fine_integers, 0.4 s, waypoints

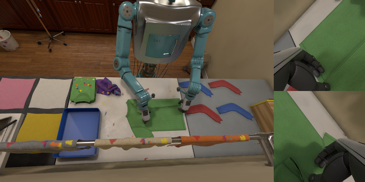R 552 -112 30, -17 -5 -98, 95 25 -18, 26, tips 15 26 124, 21 67 125, 4 67 125. L 472 179 27, -28 0 -96, -96 0 28, 26, tips 15 -26 125, 21 -67 126, 4 -67 125. Base. Camera 783 -246 905, -45 9 -89, 3 100 9
55179,-11154,3011,-18426,-24003,2161,2618,1509,2614,12396,2142,6749,12494,425,6716,12502,47198,17948,2661,20639,-20675,-2984,2599,1526,-2636,12486,2127,-6742,12552,398,-6728,12504,0,0,0

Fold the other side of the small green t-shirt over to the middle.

59212,-10922,7796,-19442,-25326,-1015,2605,1504,2627,12396,2107,6746,12481,428,6708,12505,51330,17803,6827,22225,-22257,116,2617,1522,-2648,12486,2122,-6723,12548,393,-6702,12580,1,-17,0
